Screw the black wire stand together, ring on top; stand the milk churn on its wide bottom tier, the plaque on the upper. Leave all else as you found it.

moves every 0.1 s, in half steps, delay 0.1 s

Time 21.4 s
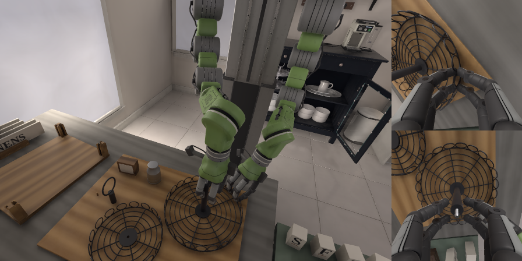C536 R519623342500600500528500596026t518479646i518521646m482521646r482479646e516570419 L544646357462591482582542539000t518507645i518493646m482493646r482508646e604591437

R498498521500384500500
R494498520500384500500
R491498516500392500500
R492500512500432500500
hold
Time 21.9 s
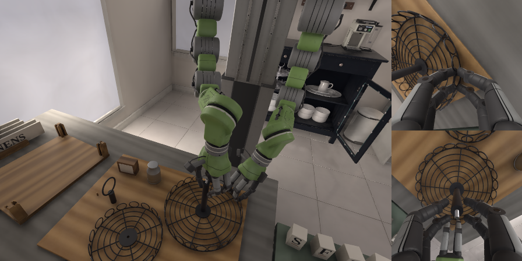C536 R518622347500600500433500575026t518479646i518521646m482521646r482479646e515574423 L544646357462591482582542539000t518507645i518493646m482493646r482508646e604591437

R500498502500496500500
Lm500525484r500481491
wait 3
R499498504
hold
R498498502
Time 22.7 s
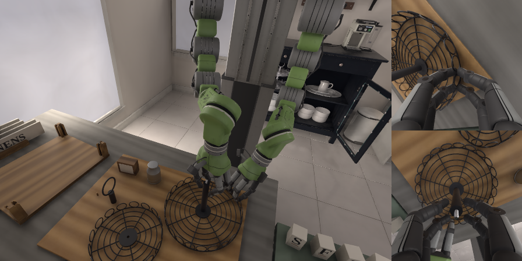C536 R518623347500600500430500571026t518479646i518521646m482521646r482479646e515574423 L544646357462591482582542539000t518507645i518493646m482493646r482508646e604591437

R498498502
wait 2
Rt500504500i500496500m500496500r500504500
hold
Rt500504500i500496500r500504500
Rt500504500i500496500m500496500r500504500
Rt500501499i500498499m500498499r500502499
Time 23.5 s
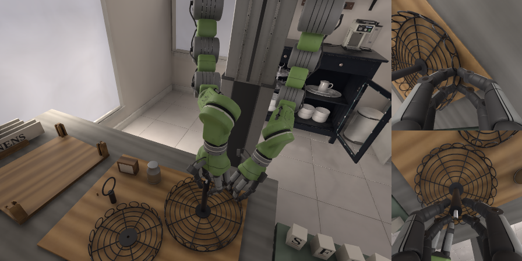C536 R518623347500600500430500571019t518482646i518517646m482517646r482483646e515574423 L544646357462591482582542539000t518507645i518493646m482493646r482508646e604591437

Rt500506498i500491497m500491497r500509497
Rt500512495i500482492m500483493r500517492
Rt500516493i500478489m500480490r500521490
R502498498500526500500i500479490m500485493r500515493
R508496490500574500500t500516493i500478490m500487494r500513494
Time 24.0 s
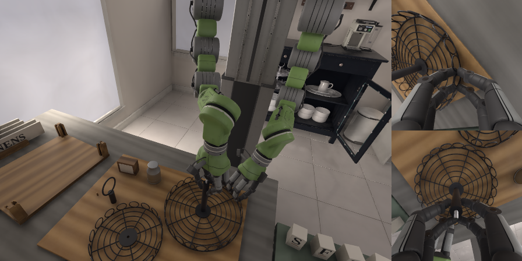C536 R518623347500600500432500573013t518485646i518514645m482506642r482495642e515574422 L544646357462591482582542539000t518507645i518493646m482493646r482508646e604591437

R509496486498606500500
R505496485498616500500
R501496485500618500500
R497496486500618500500
R495496485498616500500
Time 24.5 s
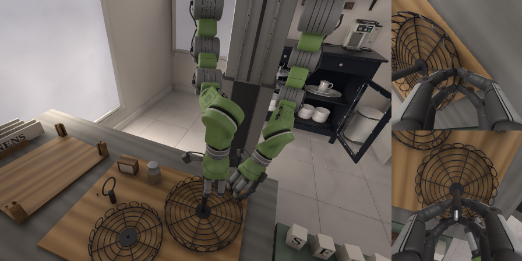C536 R519623343500600500523499597013t518485645i518514645m482506642r482495642e516568419 L544646357462591482582542539000t518507645i518493646m482493646r482508646e604591437

R489496488498616500500t500515494m500488495r500512495
R486496491500616500500
R484496493500616500500
R483498495500618500500t501513495i500480492m500490495r500510495
R482498500500618500500t501512495i500482493m500492496r500508496
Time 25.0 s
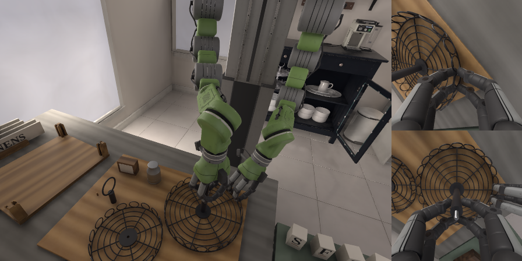C536 R516623339500600500596500526013t518486646i518515646m482506643r482495643e514563417 L544645357462591482582542539000t518507645i518493646m482493646r482508646e604591437

R482496504500616500500t500510496i500483494m500493497r500506497
R483498508500616500500t500509497i500485494m500495498r500505498
R484498512500616500500t500508497i500486495m500496498r500504498
R485498515500618500500t500507497i500487495m500497499r500503499
R490498519500618500500i500489496m500498499r500501499
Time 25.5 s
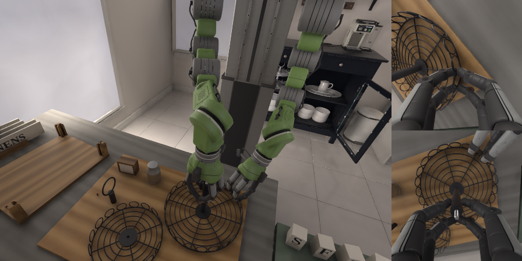C536 R512623340500600500568499427014t519485646i518515646m482506643r482494643e513560419 L543645357462591482582542539000t518507645i518493646m482493646r482508646e604591437

R492498520500616500500t500506497i500490496m500499499
R496498519500616500500r500501499
R498498521502618500500t500507497
R504498520502618500500t500510496i500486495m500495498r500505498
R508498519500618500500t500512495i500484493m500492496r500508496
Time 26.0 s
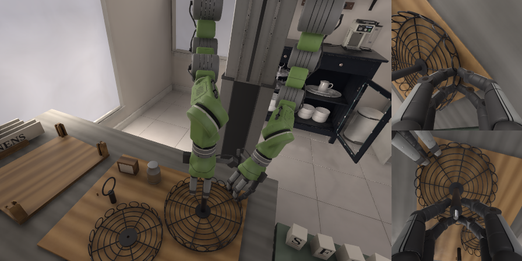C536 R511623345500600500467500405014t518484646i518514646m482507643r482493643e512557423 L543646357462591482582542539000t518507645i518493646m482493646r482508646e604591437

R512498516500616500500t500513495i500484493
R513498514500616500500t500514495i500483493m500492496r500508496
R517498511500616500500m500492497r500508497
R518498506500618500500t500513495i500484493
R517498503500618500500t500512495m500493497r500507497
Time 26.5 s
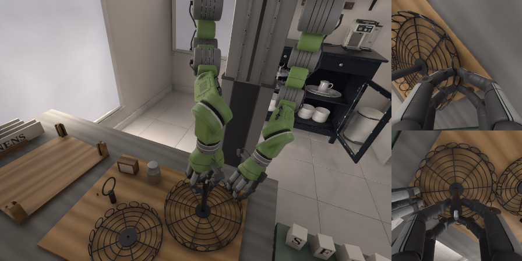C536 R514623348500600500401500484013t518485646i518514646m482506643r482494643e514553425 L544646357462591482582542539000t518507645i518493646m482493646r482508646e604591437

R516498499500618500500t500510496i500486494m500495498r500505498
R514498497500592500500t500509496i500487495m500496498r500504498
R506498501500544500500t500508497i500488496m500497499r500503499
Ri500489496m500498499r500502499
hold
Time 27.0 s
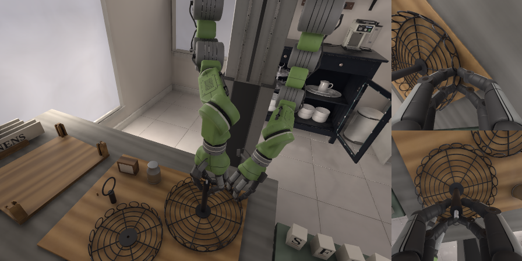C536 R517623347500600500416500555014t518485646i518514646m482507643r482494643e515549424 L544646357462591482582542539000t518507645i518493646m482493646r482508646e604591437

Rt500508497i500490496m500498499
Rt500504499i500495498m500499500r500501500
R500496502t500499500i500499500m500499500r500501500
R499496504498476500500i500501500m500501500r500499500e499530504 Le500498500
R491498506498430500500t500498500i500501500m500502500r500498500
R484500510500396500500t500498500i500502500m500502500r500497500
R481498506500384500500t500497500i500503500m500503500r500497500
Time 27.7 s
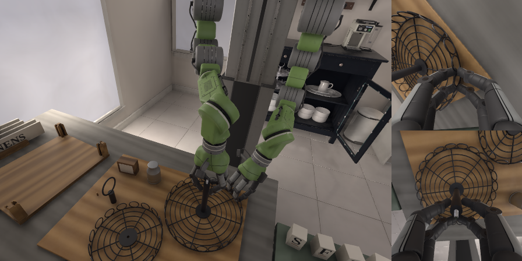C536 R516622348500600499403500524018t518482647i518516647m482508644r482492643e514554425 L544646357462591482582542539000t518507645i518493646m482493646r482508646e604591437

R482500502500382500500t500497500i500504500m500508502r500492502
R483498495500382500500m500509502r500491502
R484498491500382500500m500509502r500491502
R487498488500384500500 Li500526484m500526484r500482492
R491498488500384500500r500496501
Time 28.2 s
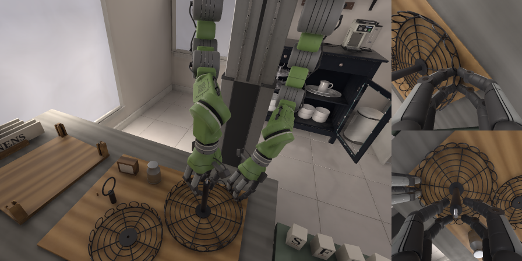C536 R511622346500600500434500425025t518479647i518520647m482518646r482482645e513557424 L544646357462591482582542539000t518507645i518493646m482493646r482508646e604591437

R495498487498384500500m500502501
R497498486498382500500
R501498485500382500500
R505498487500382500500
R509498486498384500500
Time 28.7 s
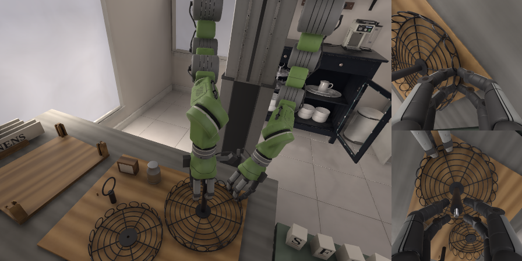C536 R511622342500600500535500406026t518479647i518521647m482521647r482480646e512559419 L544646357462591482582542539000t518507645i518493646m482494646r482508646e604591437

R512500489498384500500
R515498493500384500500
R516498497500382500500
R518498498498382500500
R517498503498384500500
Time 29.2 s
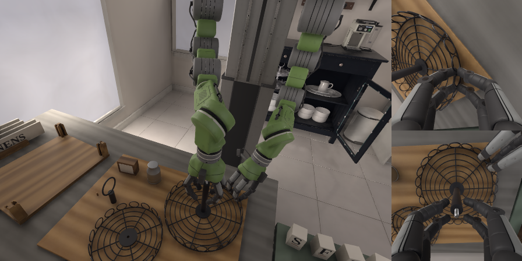C536 R514623339500600500599500487026t518479647i518521647m482521647r482480646e514562417 L544646357462591482582542539000t518507645i518493646m482494646r482508646e604591437

R516498507498384500500
R515498511500382500500
R515498515500382502500
R512498516500384500500
R508500519500384500500
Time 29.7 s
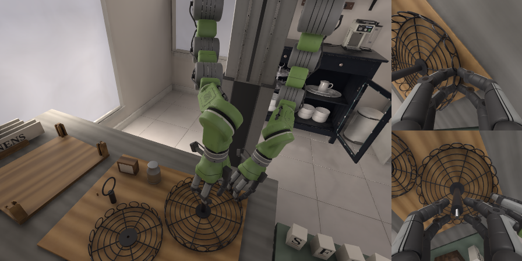C536 R519622341500600500558500581026t518479647i518521647m482521647r482480646e516566419 L544646357462591482582542539000t518507645i518493646m482494646r482508646e604591437

R504498520500384500500
R500498520498382500500
R496500519500382500500
R492500520500384500500
R493498514500410500500
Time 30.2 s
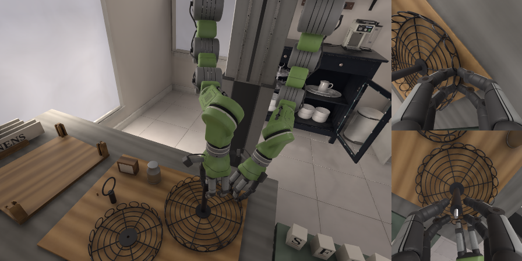C536 R519622345500600500455500590026t518479647i518521647m482521647r482480646e516571423 L544646357462591482582542539000t518507645i518493646m482494646r482508646e604591437

R496500509500456500500
R498498502500488500500
hold
hold
Rt500506500i500494500m500494500r500504501
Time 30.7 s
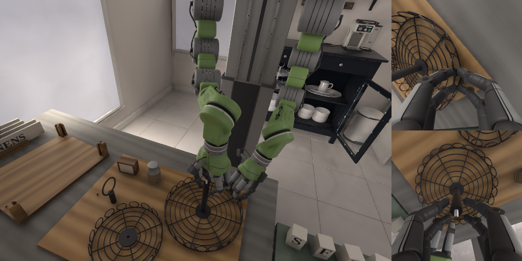C536 R518623347500600500431500572026t518479647i518521647m482521647r482480646e515572423 L544646357462591482582542539000t518507645i518493646m482494646r482508646e604591437

hold
Rt500506500m500494500r500505500
Rt500502499i500497499m500497499r500503499
Rt500507497i500490496m500491496r500510496
Rt500511495i500483492m500485493r500515493
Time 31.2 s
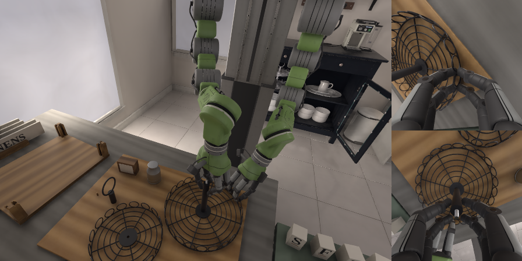C536 R518622347500600500431500572016t518484647i518516647m482513646r482486646e515572423 L544646357462591482582542539000t518507645i518493646m482494646r482508646e604591437

R502498500500526500500i500484493
R505498493500572500500t500512495i500483493m500491496r500509496
R508496488500604502500m500494498r500507498
R505496487500614502500i500484494r500506498 L500498502
R501496484498616500500t501511496
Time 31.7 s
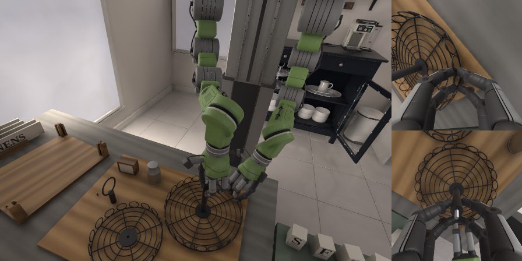C536 R519623344500600501490499599014t518485646i518515646m482506643r482494643e516568421 L544646357462591482582542539000t518507645i518493646m482494646r482508646e604591437

R497498484498618500500
R493498487498618500500t500509496i500485494m500495498r500504498
R489496488500616500500t500508497i500487495m500497499r500503499
R486496491500616500500m500498499r500502499
R484498493498616500500t500507498i500488496r500502500
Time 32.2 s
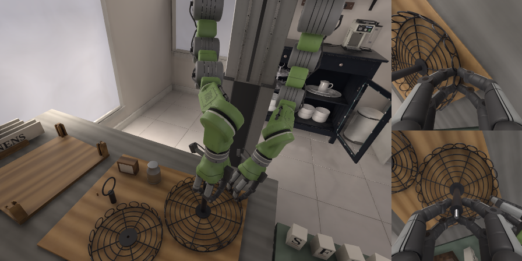C536 R517623340500600501583500556014t518485646i518515646m482506643r482493643e515562417 L544646357462591482582542539000t518507645i518493646m482494646r482508646e604591437

R483496497498618500500i500489496m500499499r500501499
R484498501500618500500m500499500r500501500e491488496
R482498504500616500500t500506498i500491497m500500501r500499500e491494498
R483498508500616500500t500505498i500492497m500501501e492490502 Le500500500
R484498512498618500500t500504498i500493498m500502501r500498501
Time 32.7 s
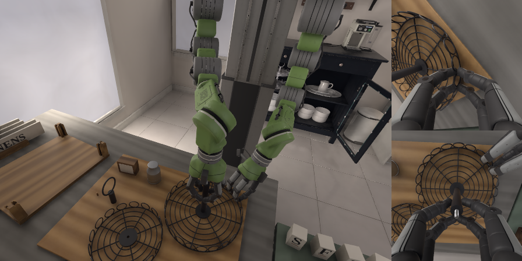C536 R513623340500600500588500453015t518485647i518516647m482507644r482492644e513559417 L544646357462591482582542539000t518507645i518493646m482494646r482508646e604590437

R487498515500618500500i500494498m500503500r500497501
R489498517500616500500t500503499m500503501
R492498518500616500500t500504499m500501501
R496498519500618500500t500507498i500490497m500497499r500503499
R500498520500618500500t500508497i500489496m500495498r500504498
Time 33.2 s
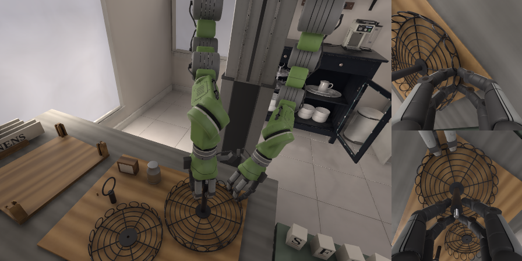C536 R510623344500600500500500400015t518485647i518515647m482509645r482490644e512556421 L544646357462591482582542539000t518507645i518493646m482494646r482508646e604591437

R504498520500616500500r500504499e501502516
R508498519500616500500t500507497i500491497m500499500r500501500e503510514
R512498516500616500500t500506498i500492498m500501501r500500501
R513498512500618500500i500493498m500502501r500499501e506498509
R516500509500618500500t501505498i500494498r500498501e505500505
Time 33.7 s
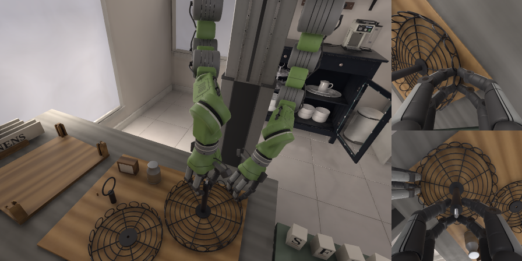C536 R513623347500600500412500453015t518484647i518515647m482508644r482492644e513556425 L544646357462591482582542539000t518507645i518493646m482494646r482508646e604591437

R518498506500618500500i500496499m500503501r500497501e507502503
R517498503500618500500t501504499i500497499m500503501r500497501e508498498
R516500499500618500500t500504499m500503501r500497501e507494494
R512498498498592500500e505496493
R506498501500544500500r500499500
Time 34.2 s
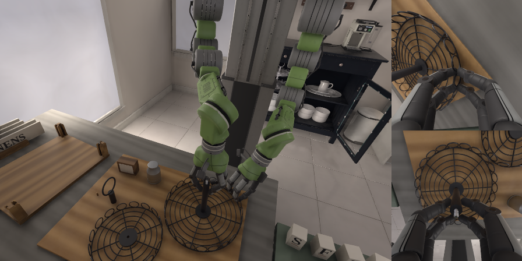C536 R517623347500600500414500550016t518484647i518515647m482511646r482488646e515556425 L544646357462591482582542539000t518507645i518493646m482494646r482508646e604591437

R502498502500512500500
hold
hold
R498500502t500502499i500498499
R497500503500492500500t500499500i500499500
R491500506500452500500i500501500m500501500r500499500
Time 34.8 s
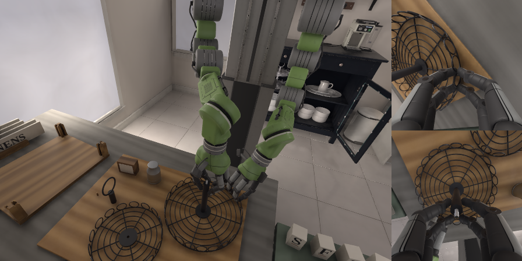C536 R517623347500600500416500554016t518484647i518516647m482511646r482488645e515556425 L544646357462591482582542539000t518507645i518493646m482494646r482508646e604591437

R487500507500408500500t500498500i500502500m500502500r500498500
R483500506500388500500t500498500i500503500m500503500r500497500
R482498504500384500500t500497500i500504500m500504500r500496500
R484498499500382500500t500496500i500504500m500507501r500494501
R485498495500382500500t500498500e492520491 Le500498500
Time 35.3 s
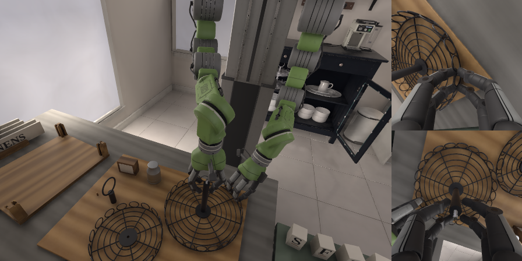C536 R514623348500600500404500471023t518480647i518519647m482515646r482485645e513559425 L544646357462591482582542539000t518507645i518494646m482494646r482508646e604591437

R486498491500382500500m500505501r500496501
R487498488500384500500t500500499
R493498485500384500500r500498500
R495500487500384500500
R499498486500382500500
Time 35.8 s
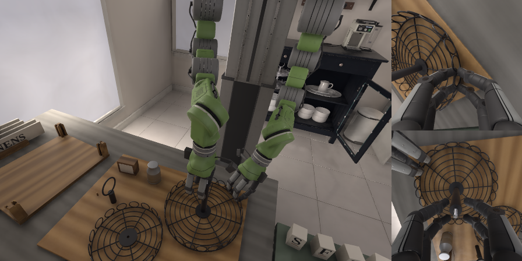C536 R511623344500600500481500402027t518479647i518521647m482520647r482480646e512562421 L544646357462591482582542539000t518507645i518494646m482494646r482508646e604591437

R503498485500382500500
R507498486498382500500
R510498488498384500500
R514498491500384500500e505512485 Le500498500
R517498492500382500500
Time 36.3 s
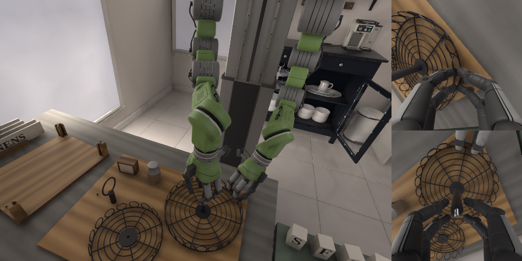C536 R512623340500600500578500437027t518479646i518521647m482520647r482479646e513564417 L544646357462591482582542539000t518507645i518494646m482494646r482508646e604590437

R518498498500382500500
R517498503500384500500
R516498507500384500500
R516498509500384500500
R515500511500382500500
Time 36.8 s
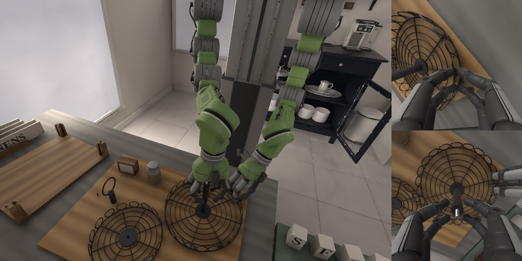C536 R517623340500600500592500540027t518479646i518521647m482520647r482479646e515567417 L544646357462591482582542539000t518507645i518494646m482494646r482508646e604590437

R513498514500382500500
R510498518500384500500
R506498519500384500500
R500500520500384500500
R498500521500382500500
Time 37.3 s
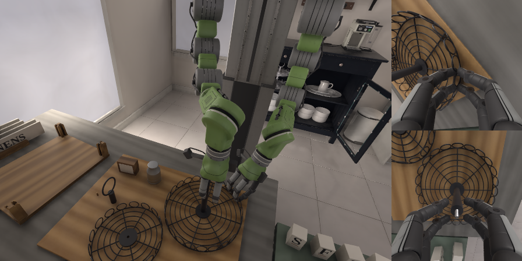C536 R519623343500600500508500600027t518479646i518521647m482520647r482479646e516572420 L544646357462591482582542539000t518507645i518494646m482494646r482508646e604590437

R494498520500384500500
R492498518500392500500
R494498511500432500500
R499498504500474500500
hold
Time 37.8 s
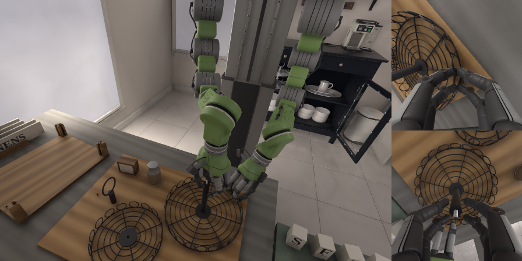C536 R518623347500600500431500572027t518479646i518521647m482520647r482479646e515575423 L544646357462591482582542539000t518507645i518494646m482494646r482508646e604590437

hold
Rt500502500i500496499m500497500r500502500
Rt500505500i500494499m500495500r500504500
Ri500494500m500495500r500504500
Rt500505500i500495500m500496500r500504500
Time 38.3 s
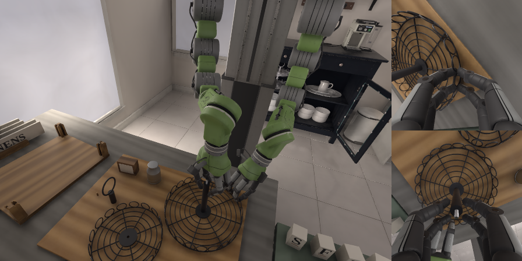C536 R518623347500600500430500572018t518483646i518517646m482517647r482482646e516575423 L544646357462591482582542539000t518507645i518494646m482494646r482508646e604590437

Rt500501500i500499500r500501500
Rt500506498i500490496m500490496r500509497
Rt500512494i500482491m500482491r500517492
Rt500515493i500478490m500480490r500520491
R500498502500508500500i500480491m500487494r500513494
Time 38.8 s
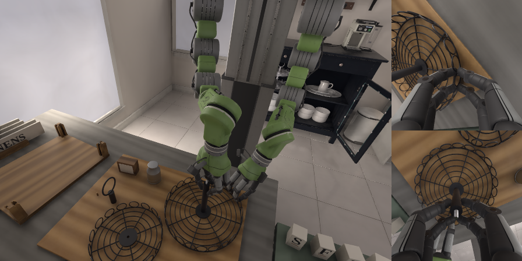C536 R518623347500600500430500572013t518485646i518514646m482504642r482493642e515575423 L544646357462591482582542539000t518507645i518494646m482494646r482508646e604590437

R503498497500548500500t500515494i500478490m500488495r500513495
R506498491500592500500
R505498485500614500500 Lt500489496i500526483m500525484
R503498485500618500500t500514495i500480492m500489495r500511495e501486484 Le500498500
R499498486500618500500t501512495i500481492m500491495r500509495
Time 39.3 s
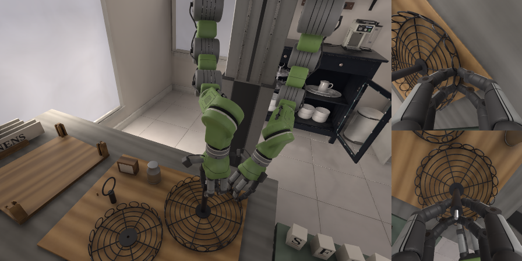C536 R519623344500600501501499600013t518485646i518514646m482504643r482493643e516571420 L544646357462591482582542539000t519508646i518494646m482494646r482508646e604590437

R495498485498618500500t501511495i500483493m500492496r500508496
R491498486498616500500t500510496i500485494m500494497r500506497
R488498490500616500500t500508497i500486495m500496498r500504498
R486498493500618500500i500487495
R482498494500616500500m500497499r500503499
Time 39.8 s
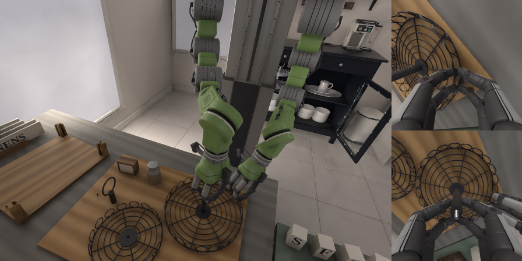C536 R517623340500600500589500546014t518485646i518515646m482505643r482493643e515566417 L544646357462591482582542539000t519508646i518493646m482494646r482508646e604590437

R481498498500616500500t500507497i500488495
R482498502500618500500i500488496e492494500 Le500498500
R481498508500618500500m500497499r500503499
R482498510500616502500m500498499
R484498514500616502500
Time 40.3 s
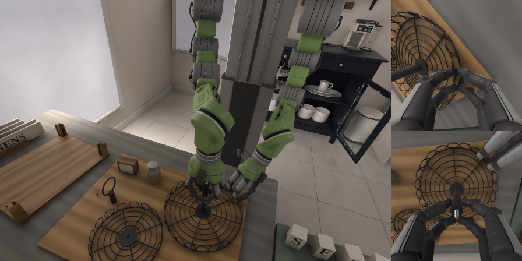C536 R512623340500600500582500443014t518485646i518515646m482505643r482492644e513564417 L543646357462591482582542539000t519507646i518493646m482494646r482508646e604590437

R489498515500616500500
R492500518500616500500
R494498520500616500500e497498515
R498498521500618500500e499500516
R500498520500618500500t500508497i500488495m500496498 Le500506500
